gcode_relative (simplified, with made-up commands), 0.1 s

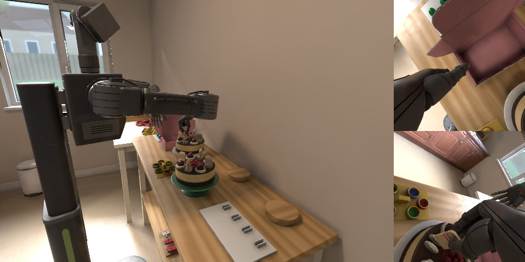R 490 73 186, 14 9 -99, -56 83 0, 1, tips 13 30 104, 20 45 105, 6 42 105, -9 35 48, -18 34 44. L 454 307 211, -6 -71 -71, -7 -70 71, 11, tips 58 -74 73, 25 -94 100, 5 -101 106, -16 -95 100, -35 -81 87. Base. Camera -48 -823 486, 55 79 -27, 82 -57 0

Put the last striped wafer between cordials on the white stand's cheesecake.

T1 G91 G1 X0.3 Y-0.4 Z-2.2 A0.2 B0.0 C1.9 S0.0
T2 G91 G1 X0.0 Y0.0 Z0.0 A0.0 B0.0 C0.0 S10.8
